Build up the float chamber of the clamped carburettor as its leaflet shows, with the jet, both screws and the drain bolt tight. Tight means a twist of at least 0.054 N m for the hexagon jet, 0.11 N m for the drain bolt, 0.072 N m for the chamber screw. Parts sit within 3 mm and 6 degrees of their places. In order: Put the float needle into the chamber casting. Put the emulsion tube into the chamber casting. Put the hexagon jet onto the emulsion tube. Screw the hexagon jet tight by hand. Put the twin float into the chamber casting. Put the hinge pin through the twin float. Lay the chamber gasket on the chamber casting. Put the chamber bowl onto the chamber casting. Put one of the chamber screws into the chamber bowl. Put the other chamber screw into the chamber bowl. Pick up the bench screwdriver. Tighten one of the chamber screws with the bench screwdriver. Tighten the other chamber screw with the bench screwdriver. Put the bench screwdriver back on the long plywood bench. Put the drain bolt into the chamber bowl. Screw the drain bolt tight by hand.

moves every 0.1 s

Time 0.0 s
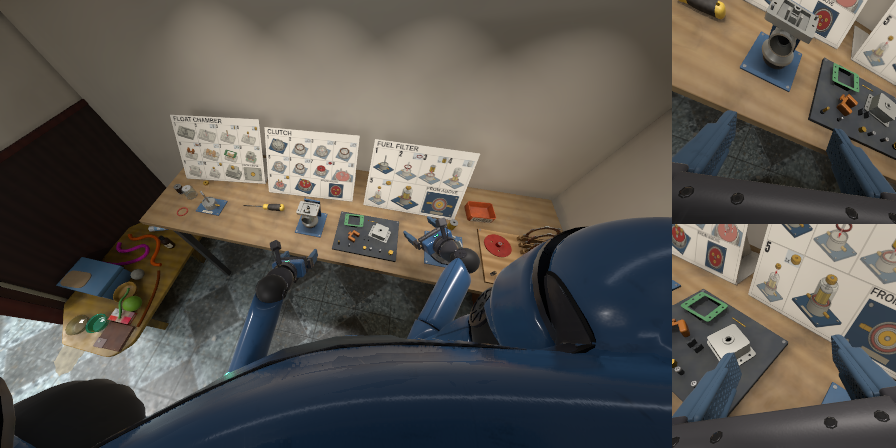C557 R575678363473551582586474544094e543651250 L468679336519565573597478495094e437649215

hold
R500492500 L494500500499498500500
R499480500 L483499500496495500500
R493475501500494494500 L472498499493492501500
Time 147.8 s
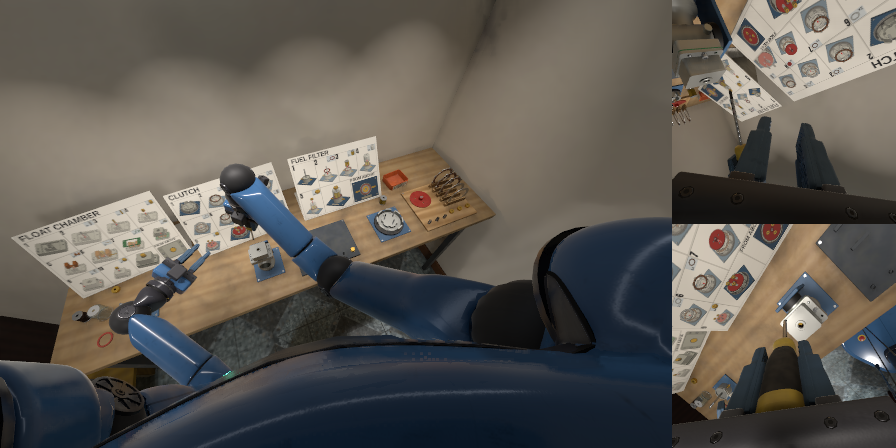C557 R429649347479597510595523479030e499626295 L393658330531528591428445542028e442651234

R511497500504471489500
R510503500500475487500
R508509499496483487500
R506512498494492488500
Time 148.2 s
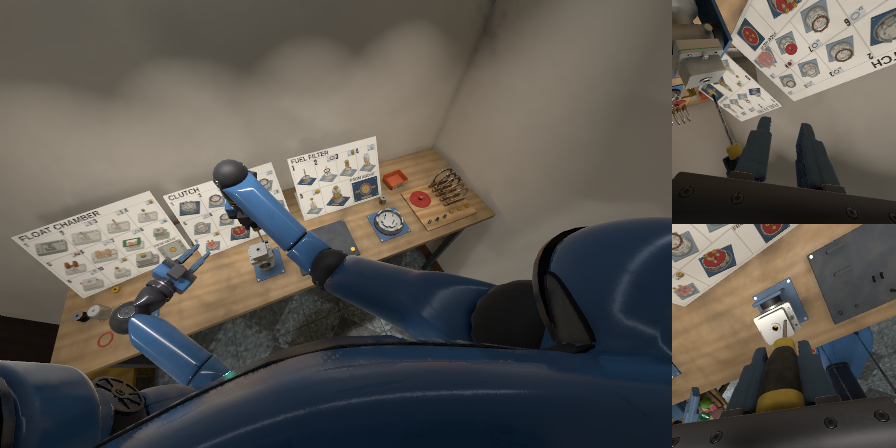C557 R433652347495600503599505511030e495622298 L393658330531528591428445542028e442651235

R503510498495497492500
R501504499
R501500500499500499500
R501499500
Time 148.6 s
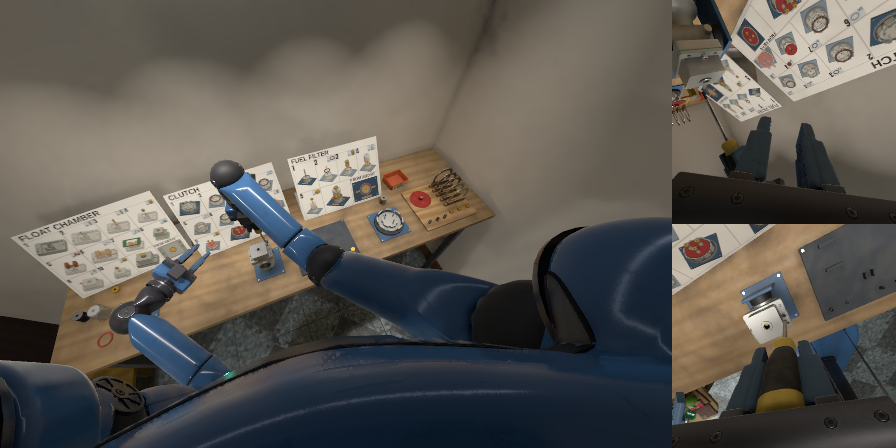C557 R434654346501600499599500512030e493619299 L393658330531528591428445542028e442651234

hold
hold
R500501500500498501500
R500503500500495501500
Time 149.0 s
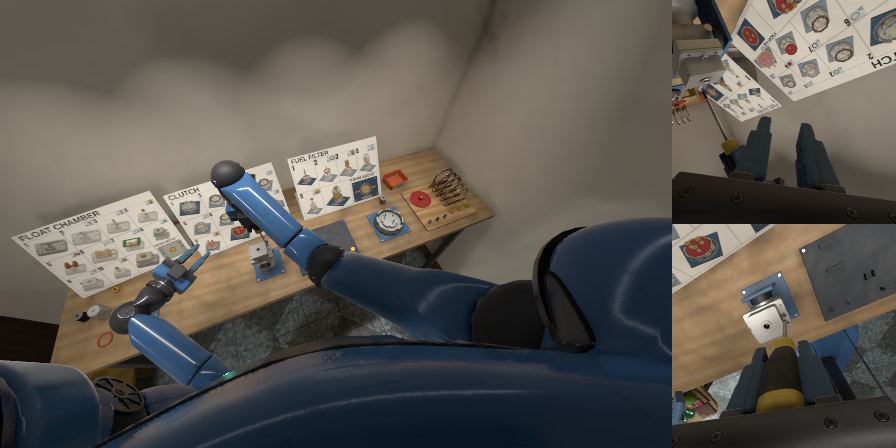C557 R434654346500600499599500513030e494619299 L393658330531528591428445542028e442651234

R500503500500494500500
R501503499500494500500
R501503499500493501500
R501504500500493501500
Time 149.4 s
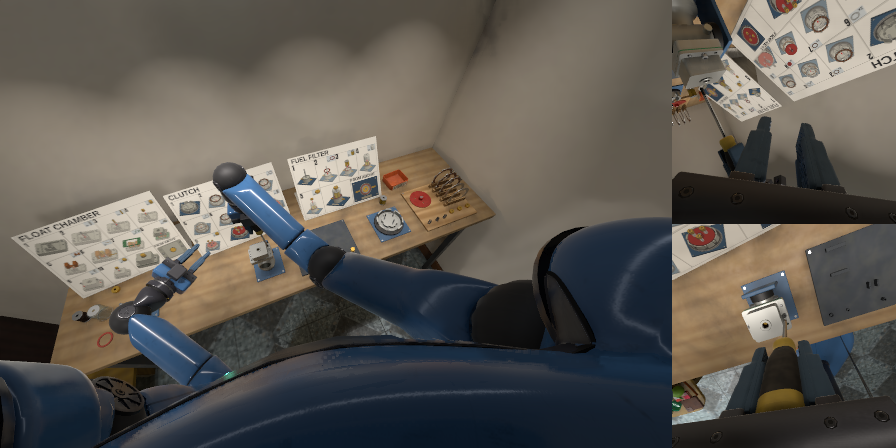C557 R434656346499600499597501524030e494620299 L393658330531528591428445542028e442651234

R500504500500494500500
R500505500500494500500
R501507500
R501509499500498500500
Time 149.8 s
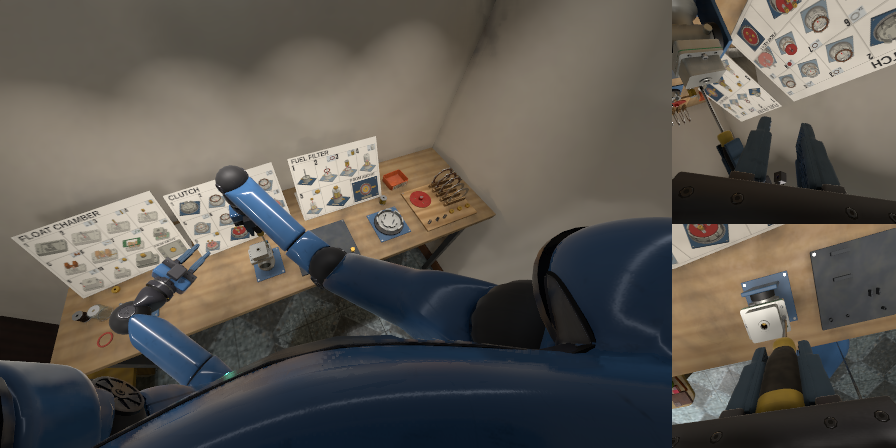C557 R434659346499600499595501531030e495621299 L393659330531528591428445542028e442651234

R500506499
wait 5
R500499500
hold
hold
R500500500
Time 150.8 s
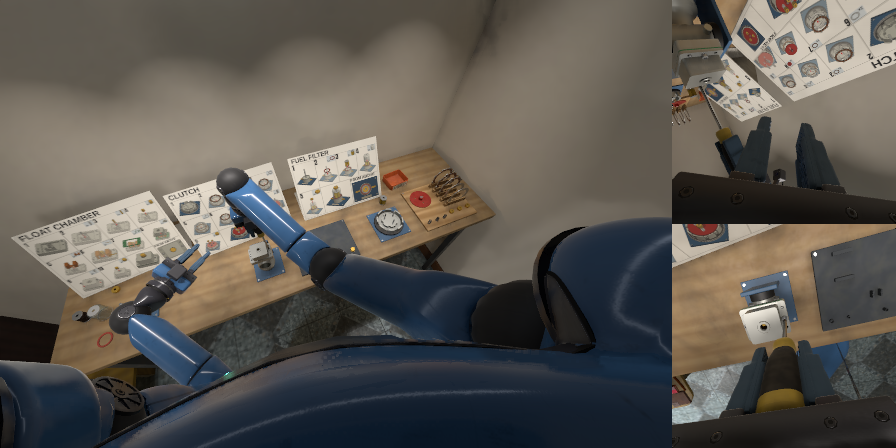C557 R434660346499600499595501532030e495621298 L393658330531528591428445542028e442651234

R500502500
R500503500
R500504499
R500504499
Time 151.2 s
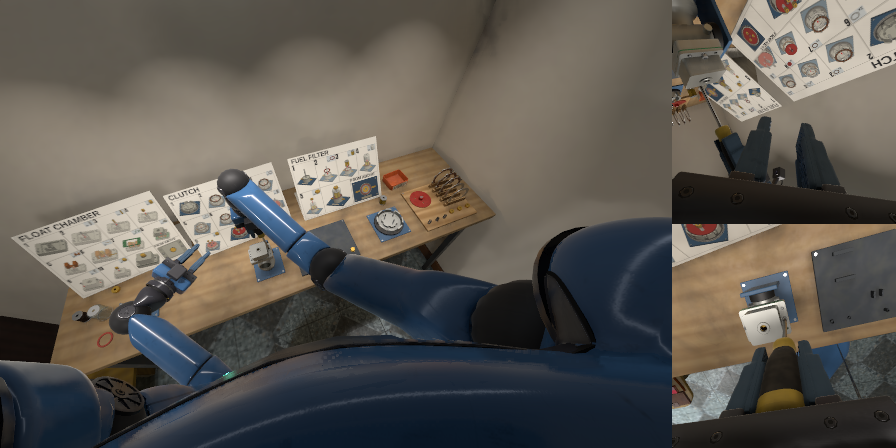C557 R434661346499600499595501532030e495621298 L393658330531528591428445542028e442651234

R501505500
R501505500
R500499500500500500500
hold
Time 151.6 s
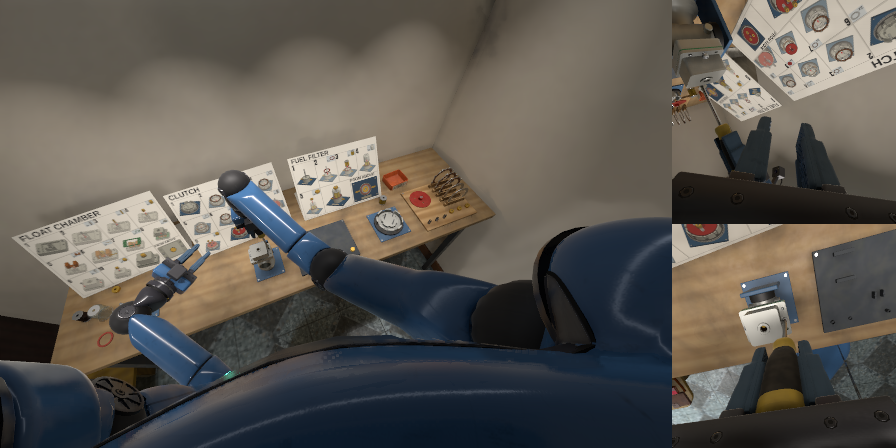C557 R434661347499600499595501532030e495621299 L393658330531528591428445542028e442651235

R500500500
hold
hold
hold
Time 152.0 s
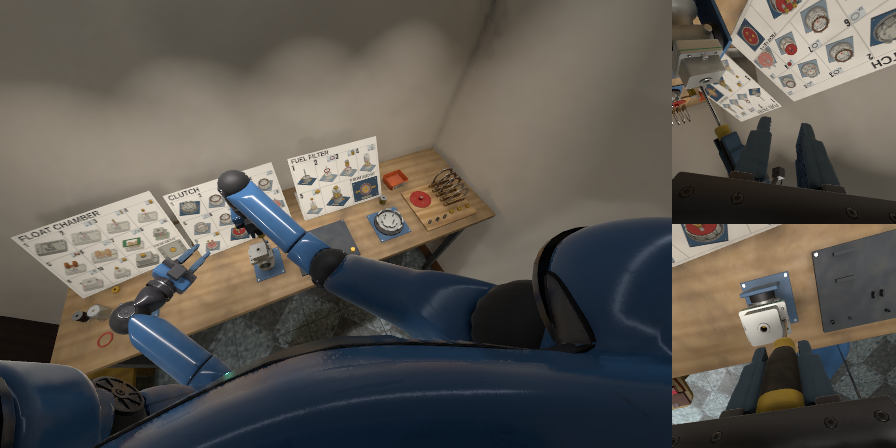C557 R434661346499600499595501532030e495621298 L393658330531528591428445542028e442651234

R501501500
R501502500500504500500
R501502500500523500500
R501502500500543500500
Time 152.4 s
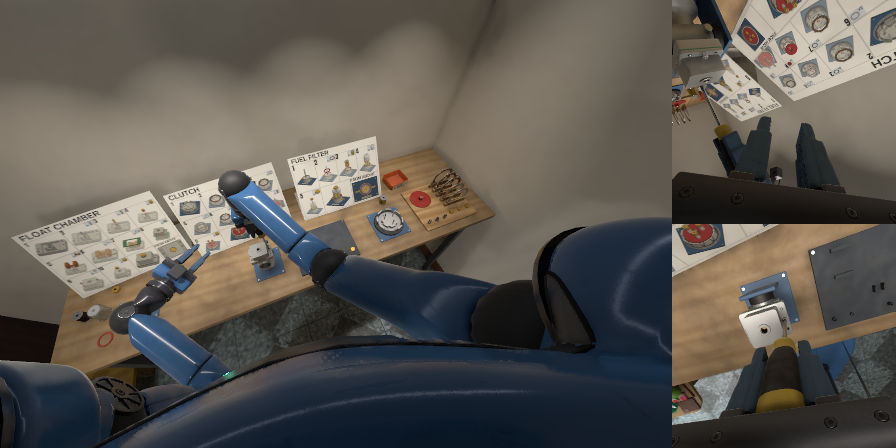C557 R434662347498600500598502517030e496622298 L393658330531528591428445542028e442651235

R500502500499552500500
R500502500499554499500
R501502500499555499500
R501502499500555500500
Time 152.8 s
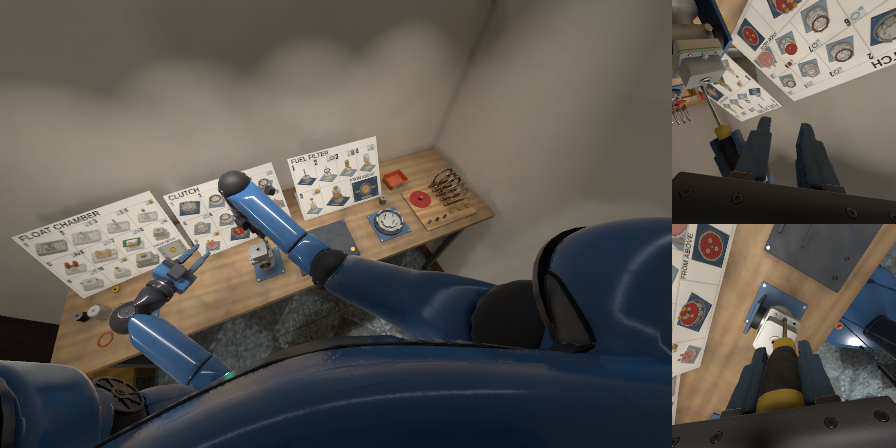C557 R434661347498600500581502441030e496622298 L393658330531528591428445542028e442651235

R501502499500554499500
R501502500499554499500
R501502500499555500500
R501502499499555500500
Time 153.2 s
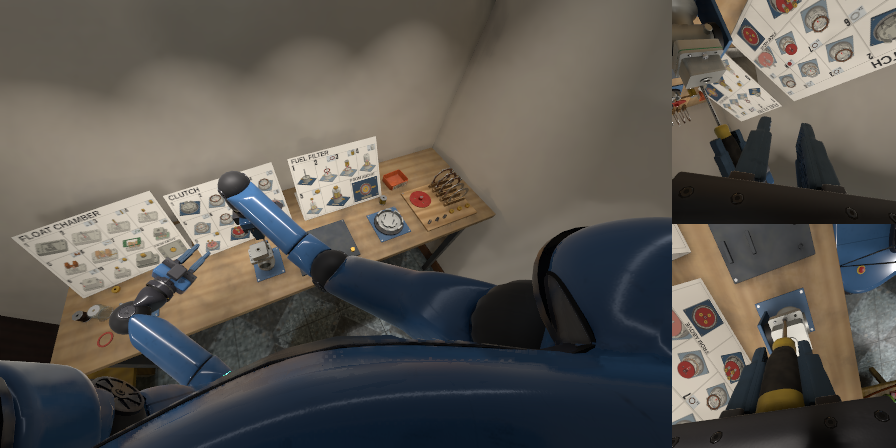C557 R434662347499600501513502401030e496622298 L393658330531528591428445542028e442651235

R501502499500555499500
R501502499499554499500
R501502500499554500500
R501502499499555500500
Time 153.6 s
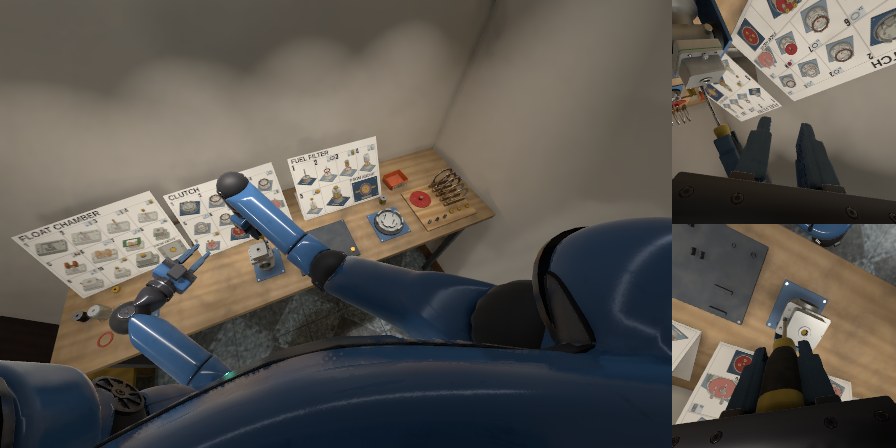C557 R434662347500600502444501417030e495622298 L393658330531528591428445542028e442651235

R501502499499555500500
R501502499499554500500
R501502499499554500500
R501502499499555499500
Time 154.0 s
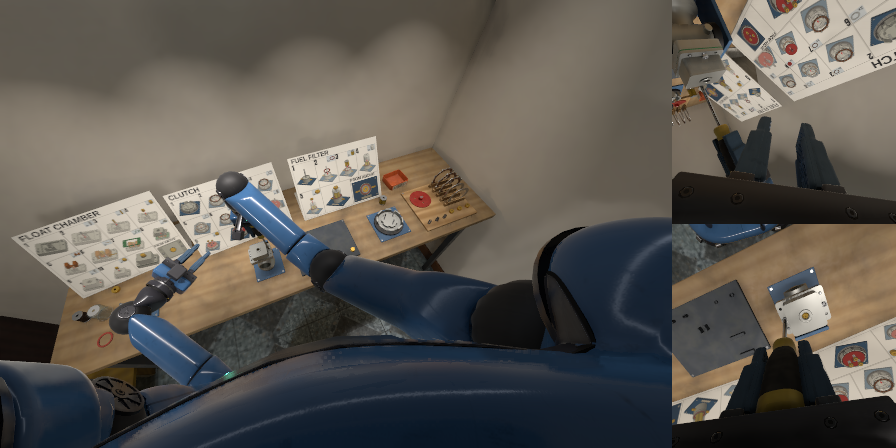C557 R434662347501600501400501494030e495621298 L393658330531528591428445542028e442651235

R501502499499555499500
R501502499499555500500
R501502499499554500500
R501502499499554500500
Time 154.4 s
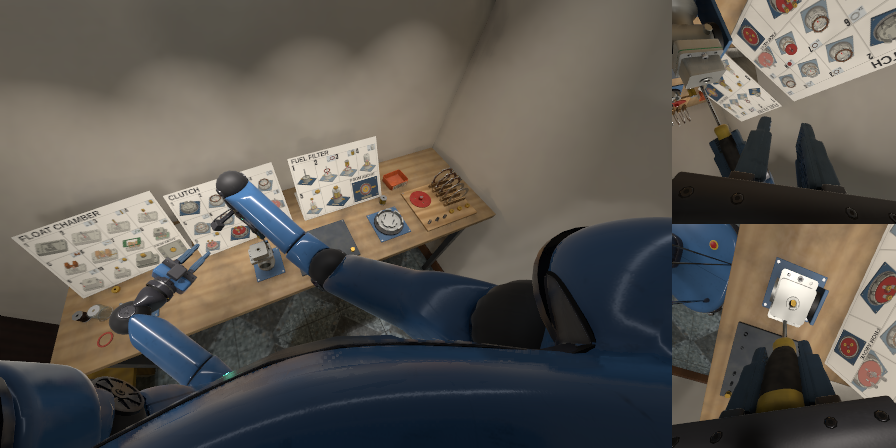C557 R434662346501600500428501569030e495621298 L393658330531528591428445542028e442651235

R501502499499555500500
R501502499499551500500
R500498499499532499500
R500494499499508499500
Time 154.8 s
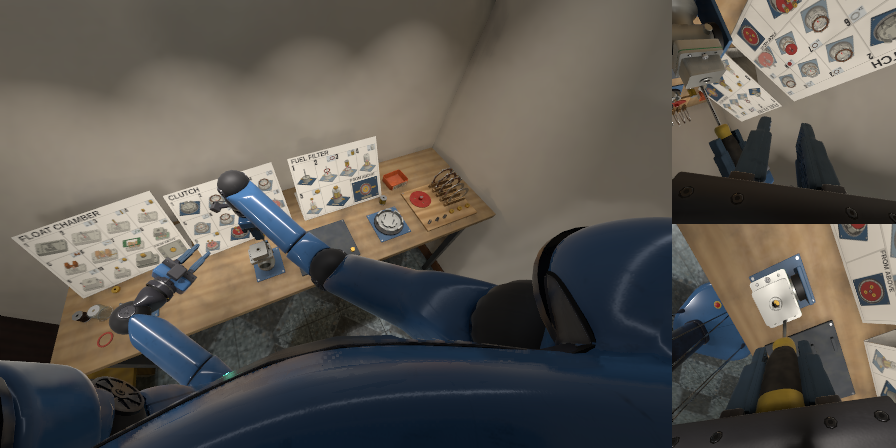C557 R434661346500600499487501599030e495621298 L393658330531528591428445542028e442651234

R501493499499480499500
R501496500500459500500
R501499500500451501500
R500500500500449500500
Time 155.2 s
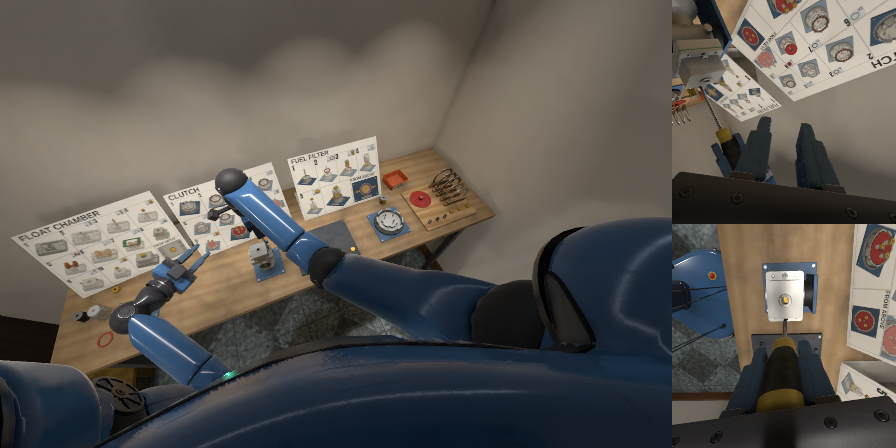C557 R434660346501600499441501581030e495621298 L393658330531528591428445542028e442651235

R500499500500448500500
R500499500500449500500
R500500500500449500500
R500500500500448500500
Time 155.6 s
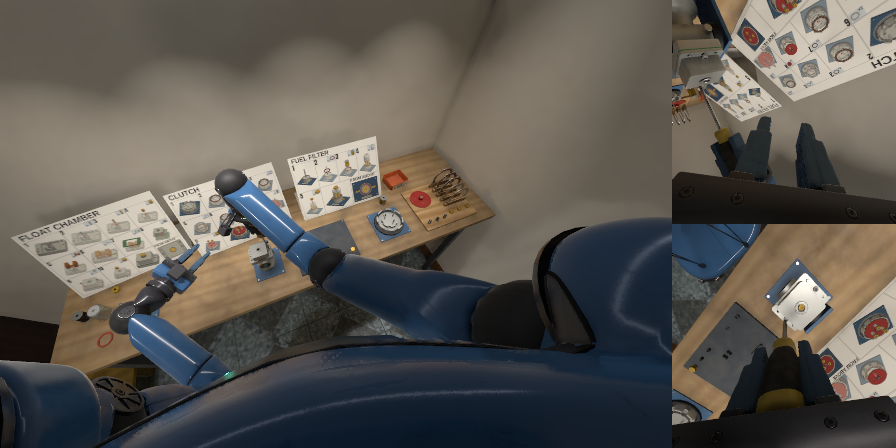C557 R434660346501600500403501525030e494621298 L393658330531528591428445542028e442651234

R500499500500449500500
R500499500500449500500
R500499500500448500500
R500500500500448500500
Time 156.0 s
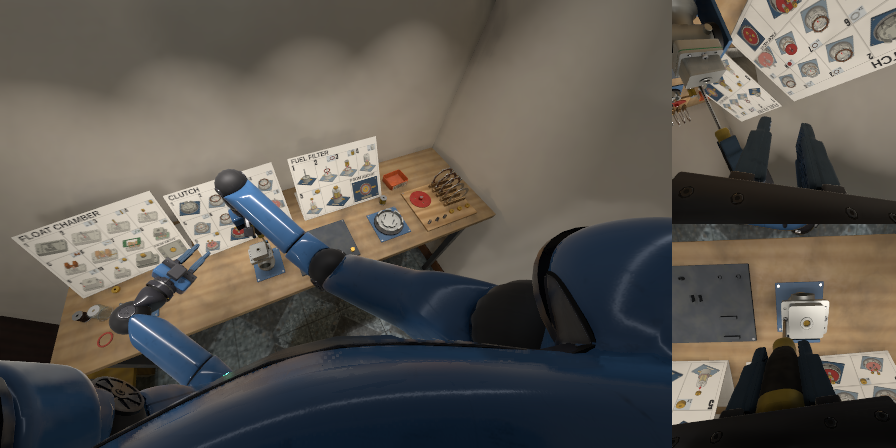C557 R434660346501600501419501441030e495621298 L393658330531528591428445542028e442651234

R500499500500448500500
R500499500500449500500
R501500500500449500500
R501500500500448500500
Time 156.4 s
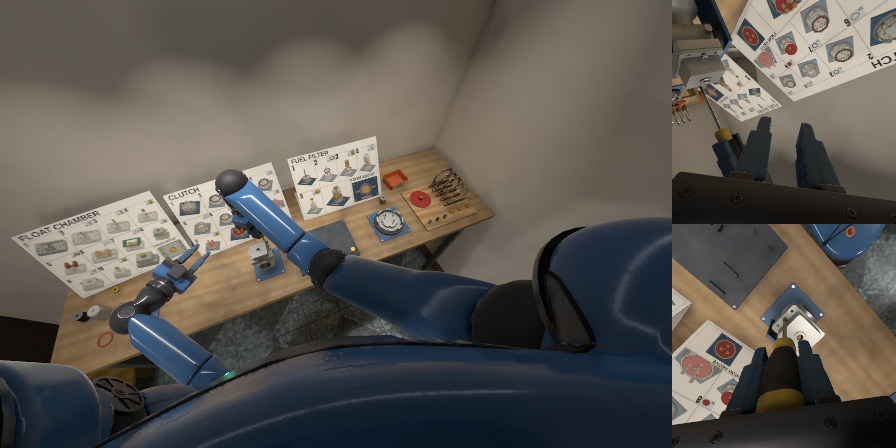C557 R434660347500600501484501401030e495621298 L393658330531528591428445542028e442651234

R500499499500448500500
R500499499500449500500
R500500499500449500500
R500500500500448501500
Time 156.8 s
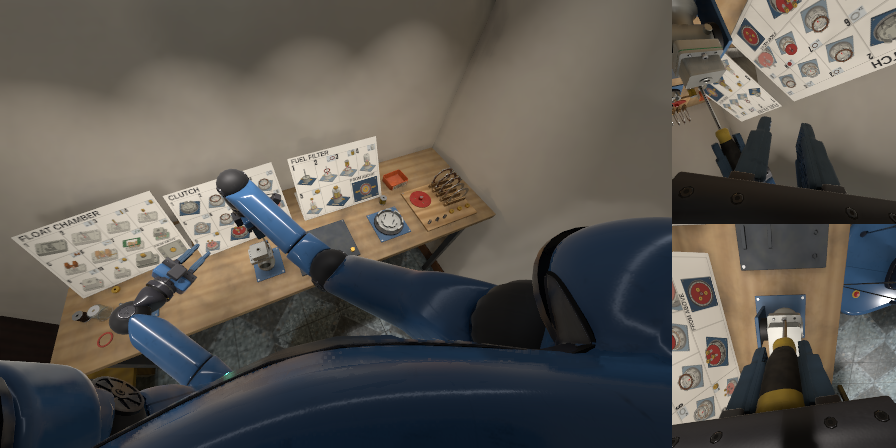C557 R434660346499600501559501419030e495622298 L393658330531528591428445542028e442651234

R500500500500448501500
R500499500500448500500
R500499499501449500500
R500499499501453500500
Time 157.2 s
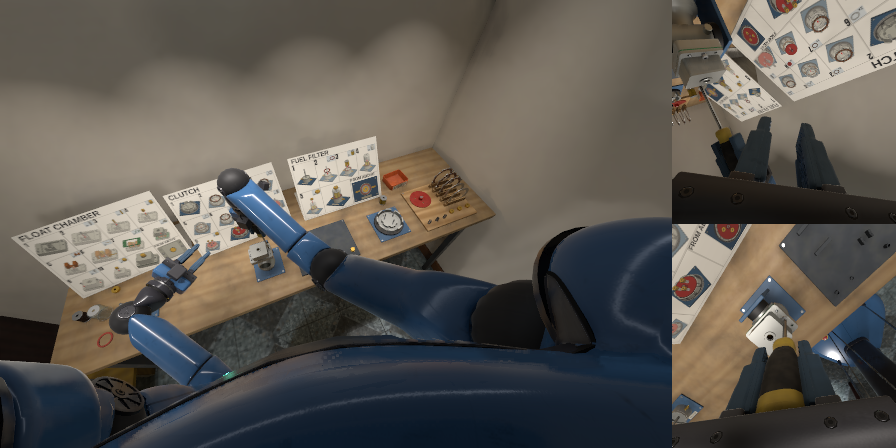C557 R434660346498600500599502484030e495622298 L393658330531528591428445542028e442651234

R500500499500470500500
hold
R501499500500498500500
hold
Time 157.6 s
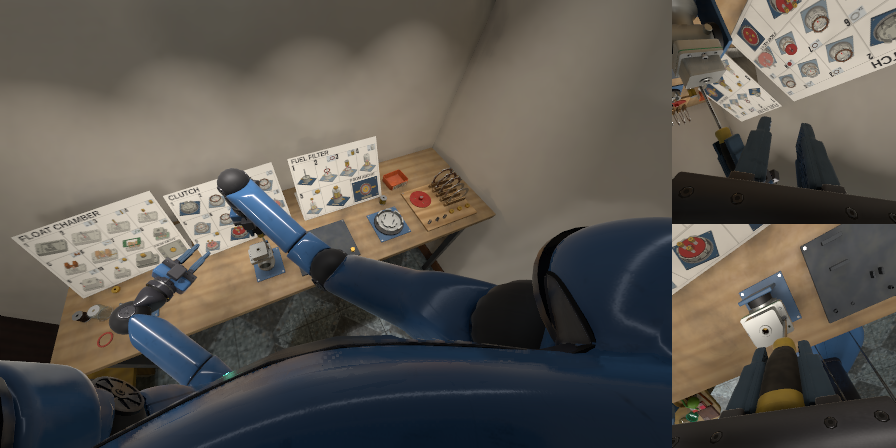C557 R434660346499600499599501511030e495621298 L393658330531528591428445542028e442651234

hold
R500502500
R499505500
R499505500
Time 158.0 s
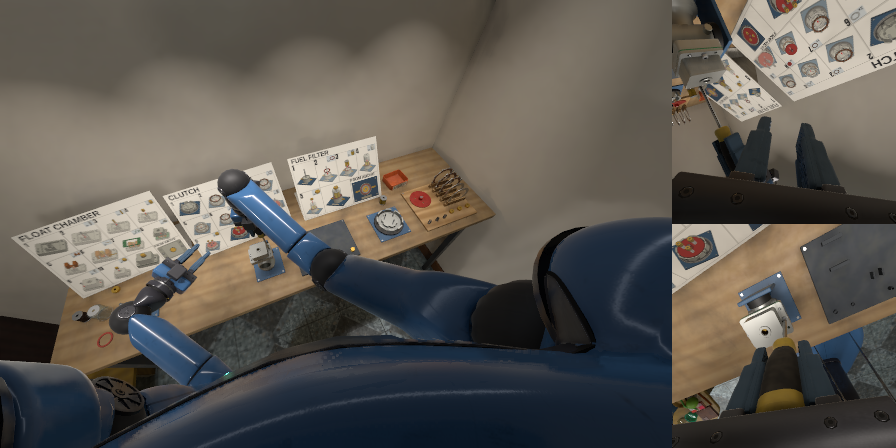C557 R434661346499600499599501511030e495622298 L393658330531528591428445542028e442651234

R500504500500504500500
R501503500500522500500
R501502500500541500500
R500502500499550500500
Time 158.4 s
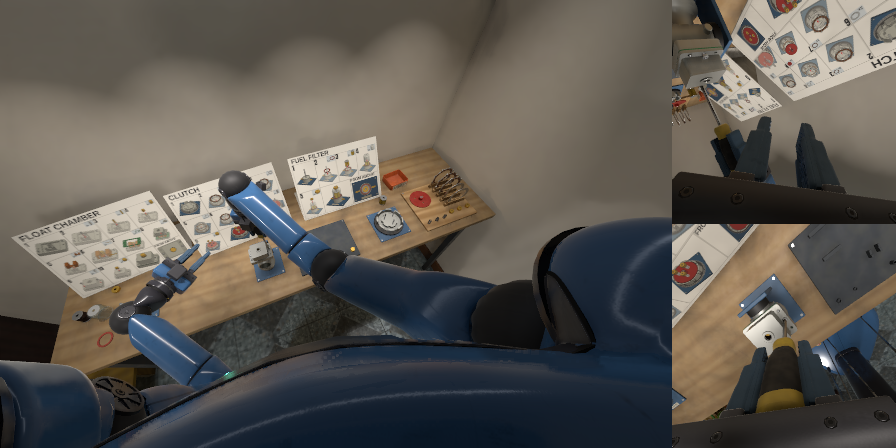C557 R434662347498600500599502489030e496622298 L393658330531528591428445542028e442651235

R500502500499552499500
R500502500499552499500
R501502500500552500500
R501502499500553500500
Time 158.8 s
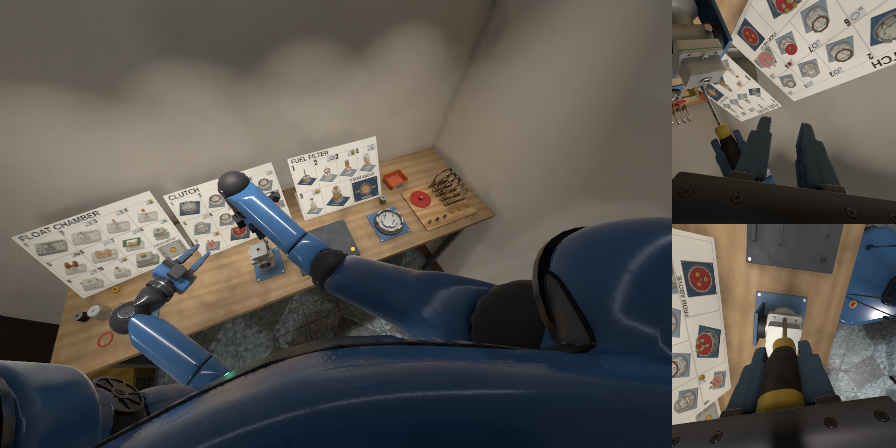C557 R434662347499600501555501417030e496622298 L393658330531528591428445542028e442651235

R501502500500553500500
R501502500499552500500
R501502500499552500500
R501502500499552499500
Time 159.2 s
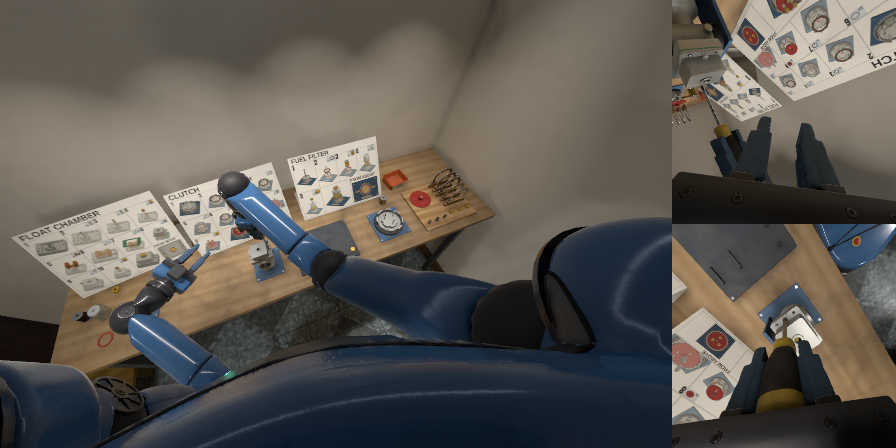C557 R434662347499600501480501402030e495622298 L393658330531528591428445542028e442651235

R501502499499552499500
R501502499500553500500
R501502499500553500500
R501502500499552500500
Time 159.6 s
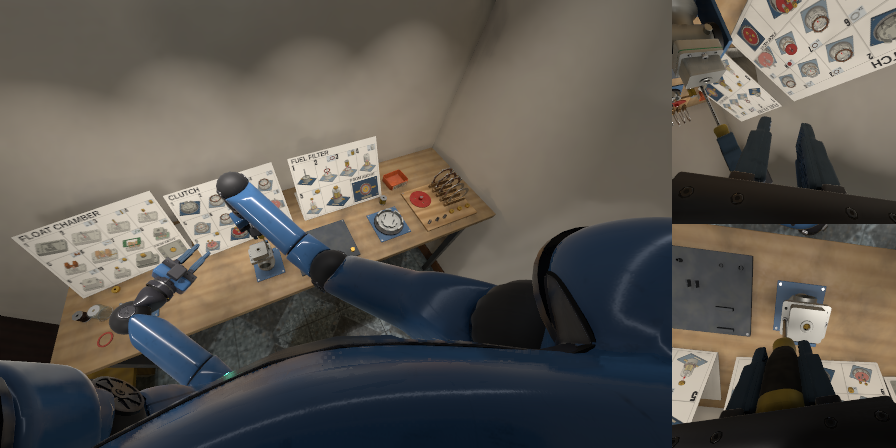C557 R434662347500600502416501445030e495622298 L393658330531528591428445542028e442651235

R501503500499552500500
R501502500499552500500
R500502499499552500500
R500502499499552499500
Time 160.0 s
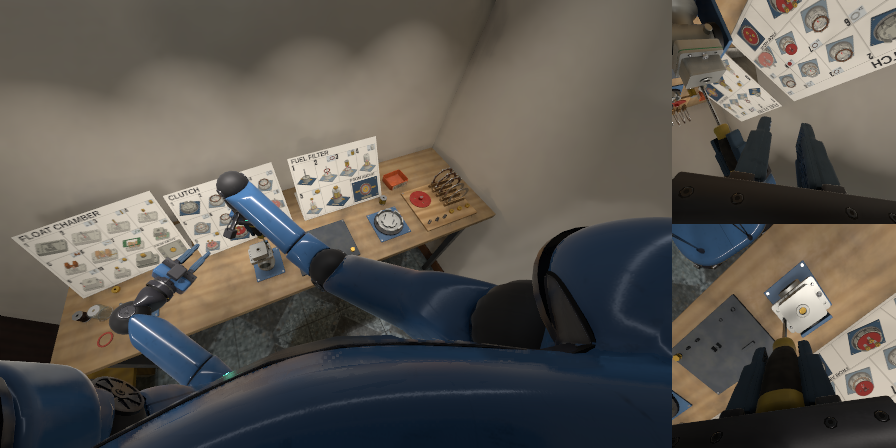C557 R434662347501600501402501520030e495621298 L393658330531528591428445542028e442651235

R500503499499552500500
R501502499499552500500
R501502499500553500500
R500502499499553500500
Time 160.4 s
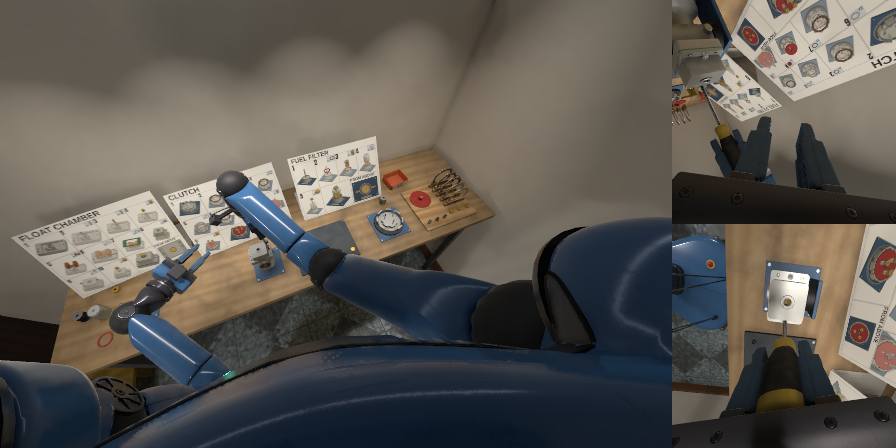C557 R434662347501600500445501584030e495621298 L393658330531528591428445542028e442651235

R500502500499549500500
R500498500499530500500
R500494499500507500500
R500493499500480500500
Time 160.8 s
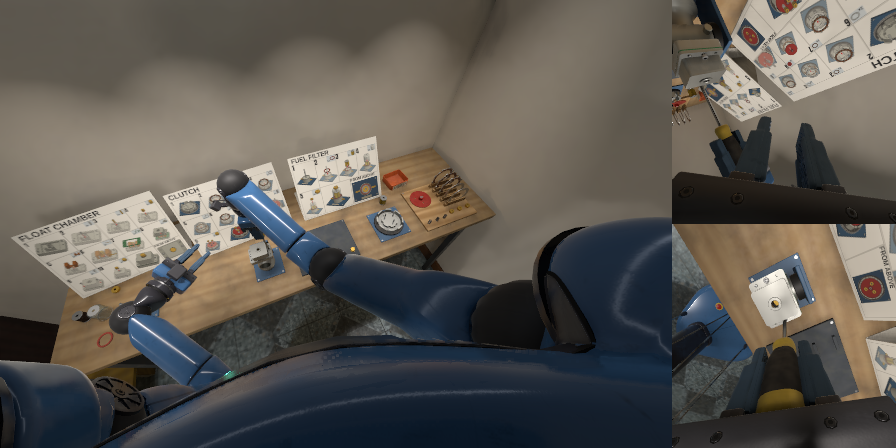C557 R434661346500600499486501599030e495621298 L393658330531528591428445542028e442651234

R500496500500459500500
R501499500500450500500
R501500500500449500500
R500500500500449500500
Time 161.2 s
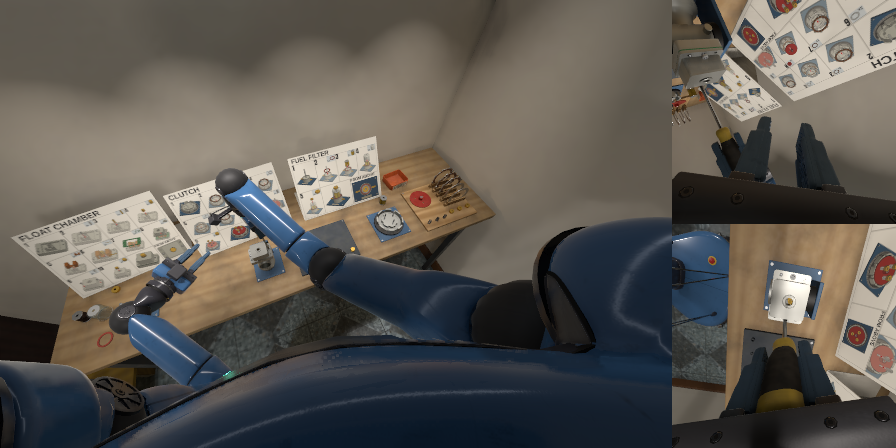C557 R434660347501600500426501568030e495621299 L393658330531528591428445542028e442651235

R500499500500449500500
R500499500500449500500
R500500500500448500500
R500500500500448500500
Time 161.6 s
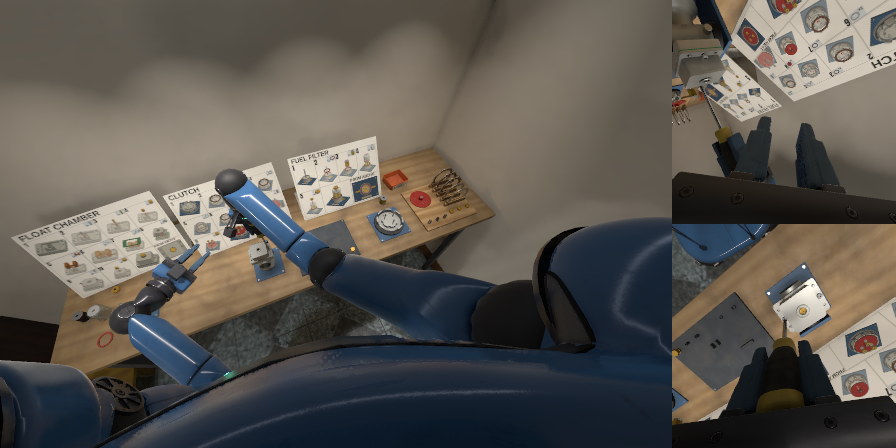C557 R434660347501600500400501496030e495621298 L393658330531528591428445542028e442651234

R501499500500449500500
R501499500501449500500
R500499500501448500500
R500499499500448500500
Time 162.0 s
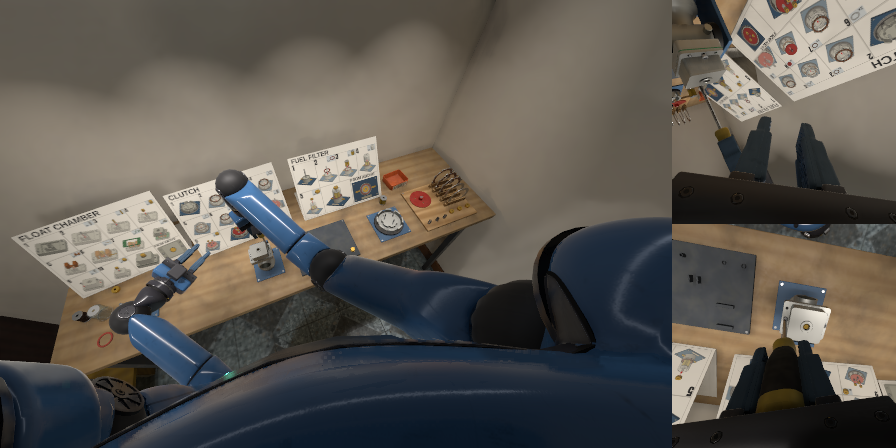C557 R434660347500600501432501426030e495621298 L393658330531528591428445542028e442651234

R500499500500449500500
R500500500500449500500
R500500500500448500500
R500500500500448500500
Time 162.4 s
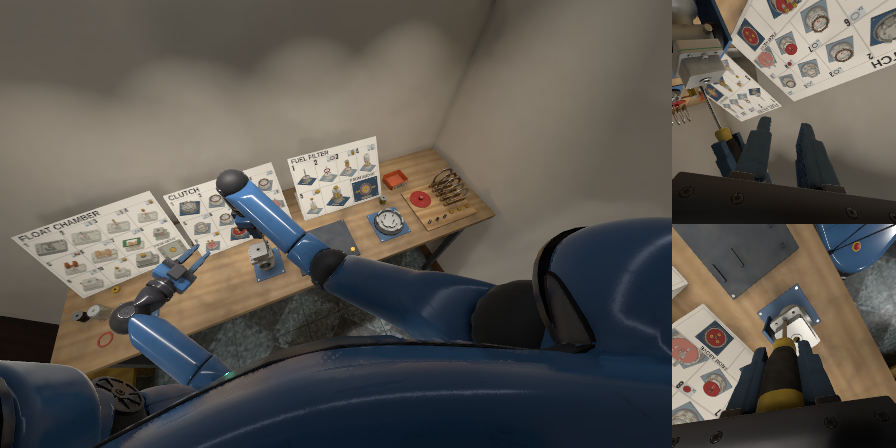C557 R434660347499600501504501400030e495621298 L393658330531528591428445542028e442651234

R500500499500449500500
R500499499500449500500
R500499499500448500500
R500499500501448500500
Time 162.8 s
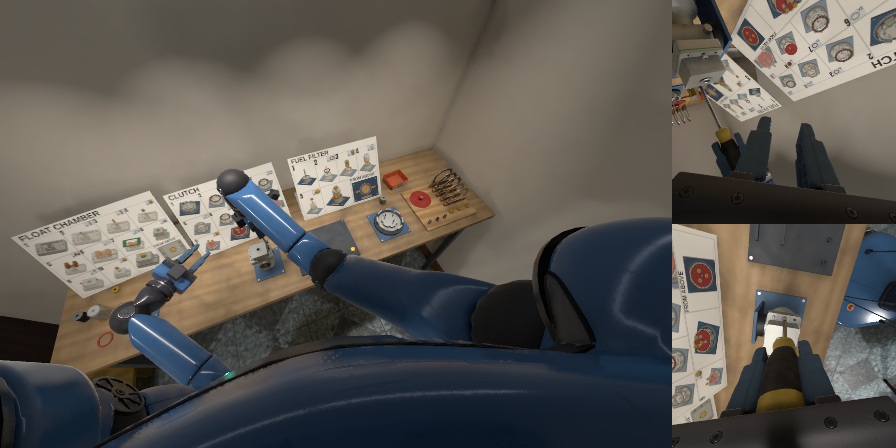C557 R434660346499600500573501432030e495621298 L393658330531528591428445542028e442651234

R500499500501449500500
R500500499500449500500
R500500499500452500500
R500499500500470500500
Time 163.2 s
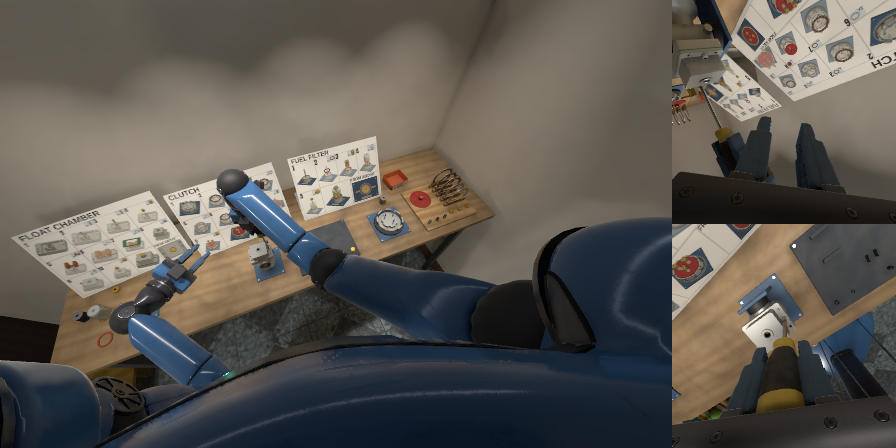C557 R434660346499600500600501502030e495621298 L393658330531528591428445542028e442651234

R500499500500490500500
hold
hold
R501501500500499500500
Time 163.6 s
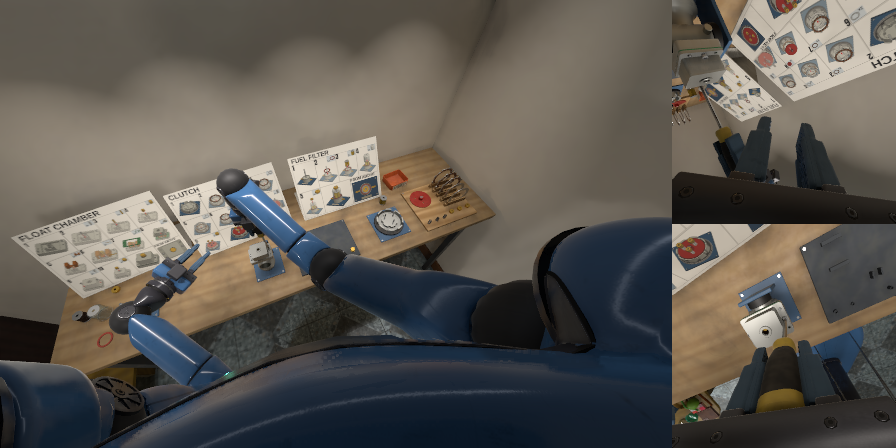C557 R434660346499600500599501511030e495621298 L393658330531528591428445542028e442651234

R501504500
R500505500
R500505500500504501500
R500503500500522500500
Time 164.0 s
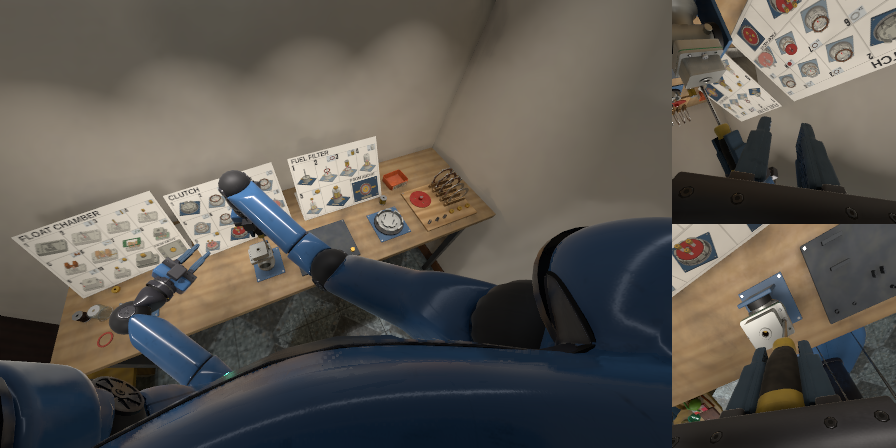C557 R434662347498600499600502505030e495622298 L393658330531528591428445542028e442651235

R500502500500541500500
R500502500500550500500
R500502500499552500500
R500502500499552500500
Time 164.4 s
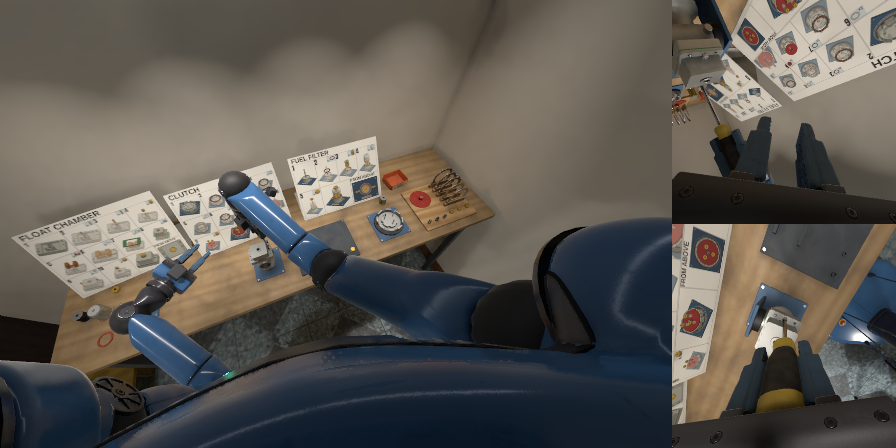C557 R434662347498600500577501436030e495622298 L393658330531528591428445542028e442651235

R500502500500552500500
R501502500500553500500
R501502500500553500500
R500502500500552500500
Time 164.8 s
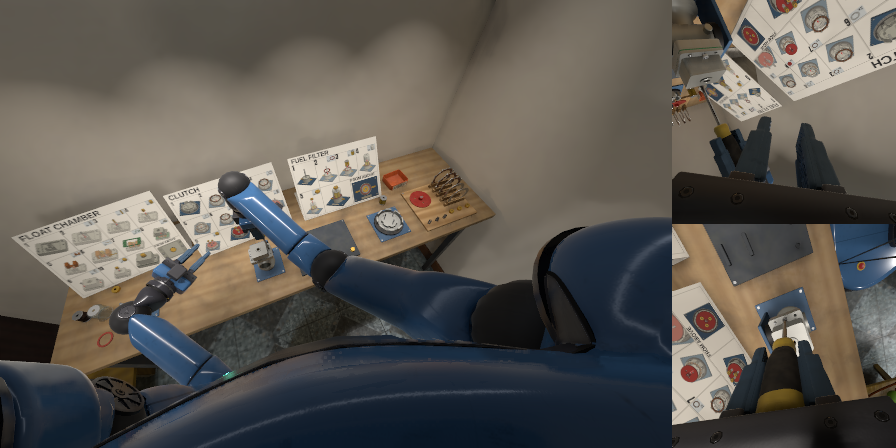C557 R434662347499600501509501400030e496622298 L393658330531528591428445542028e442651235

R500502500499552500500
R501502500499552500500
R501502500500552500500
R500502499500553500500
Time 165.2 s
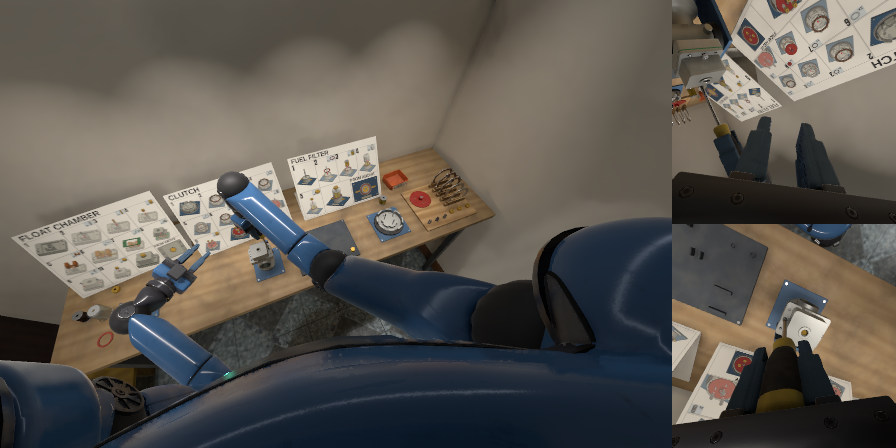C557 R434662347500600501444501417030e495622298 L393658330531528591428445542028e442651235

R500502499500552500500
R501502500499552500500
R501502500499553500500
R500502500499552500500
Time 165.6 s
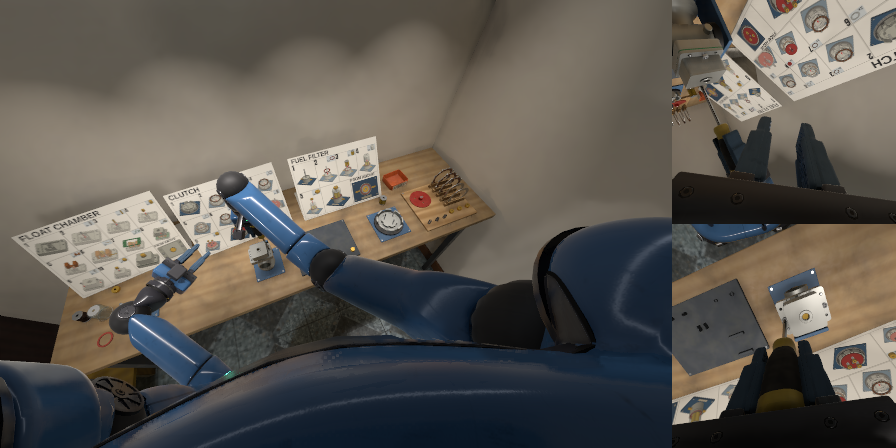C557 R434662347501600501400501491030e495621298 L393658330531528591428445542028e442651235

R500502499500552500500
R501502499500552500500
R501502500499552500500
R500502500499553500500
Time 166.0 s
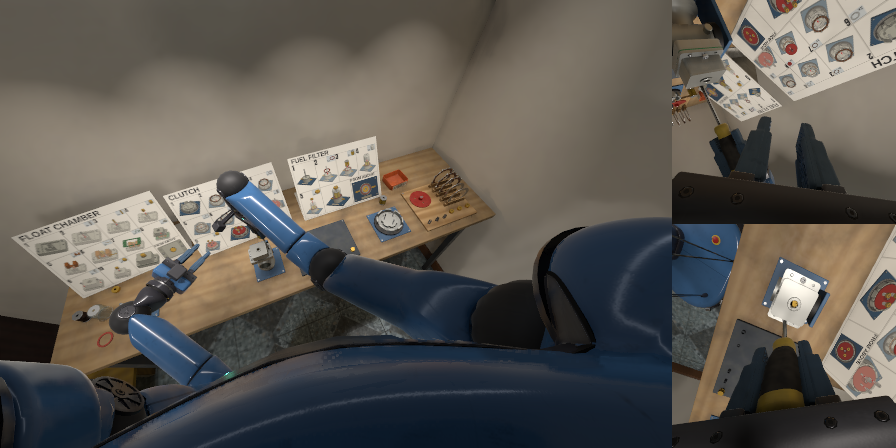C557 R434662347501600500423501564030e495621298 L393658330531528591428445542028e442651235

R500502499500552500500
R500502499500552500500
R500502500499549500500
R500498500499531500500
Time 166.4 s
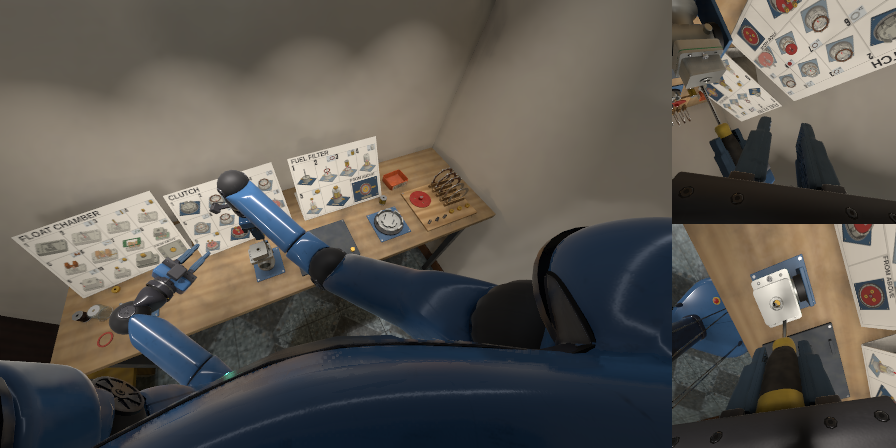C557 R434662347500600499484501599030e495621299 L393658330531528591428445542028e442651235

R500494499500507500500
R500493499500480500500
R500496500500459500500
R501499500500450500500
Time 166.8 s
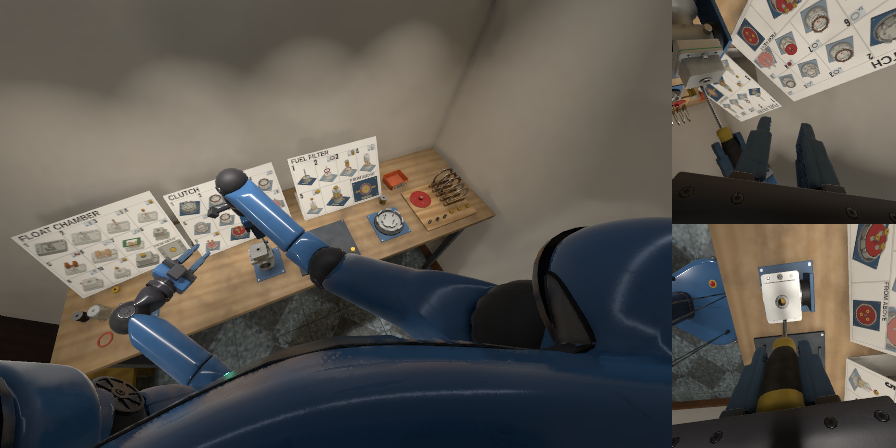C557 R434660346501600499457501590030e495620298 L393658330531528591428445542028e442651234

R501500500500449500500
R500500500500449500500
R500499500500449500500
R500499500500448500500
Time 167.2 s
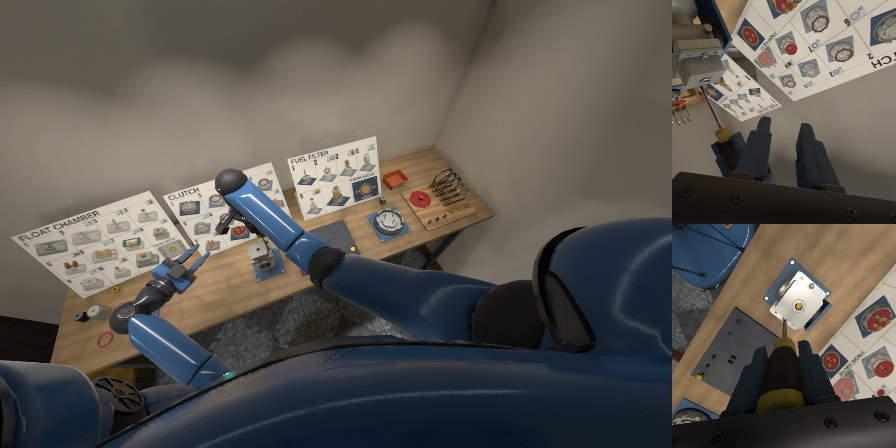C557 R434660347501600500403501525030e494620298 L393658330531528591428445542028e442651234

R500500499500448500500
R500500499500449500500
R500499500501449500500
R500499500501448500500
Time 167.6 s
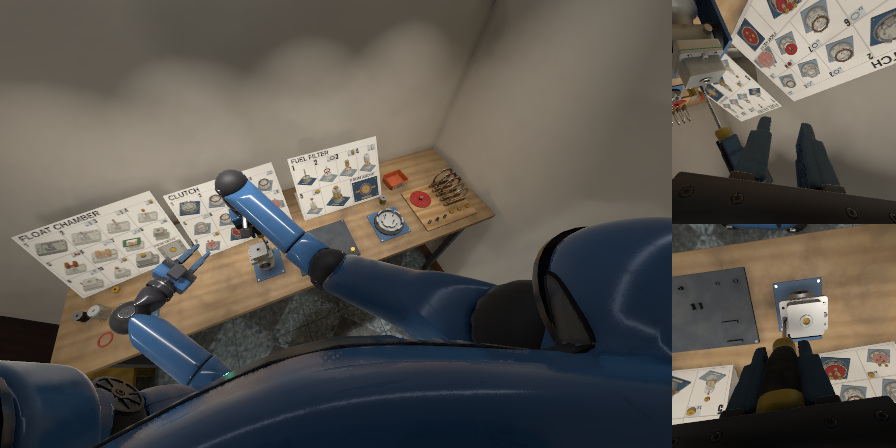C557 R434660347501600501414501449030e495621298 L393658330531528591428445542028e442651234

R500499500500449500500
R500499500500449500500
R501500500500448500500
R501500500500448500500
